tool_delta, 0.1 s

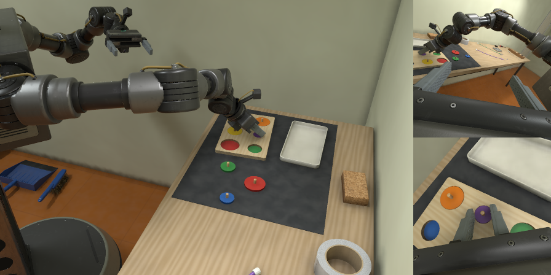R 175 747 1088, 62 73 28, 42 0 -91, 30. L -239 546 1250, 45 10 -89, -87 -16 -46, 110. Camera 778, 0 58 81, 100 -1 0

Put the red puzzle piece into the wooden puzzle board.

R507513481499497502500 L500500500
